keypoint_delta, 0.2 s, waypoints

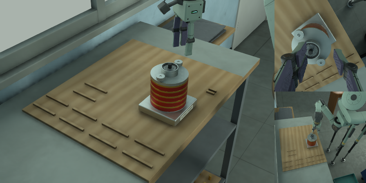R 135 520 948, -1 100 0, 32 0 -95, 48. Base. Camera 780, 0 59 81, 100 1 0

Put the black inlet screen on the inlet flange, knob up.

R508491496492500529513500469 B500500500
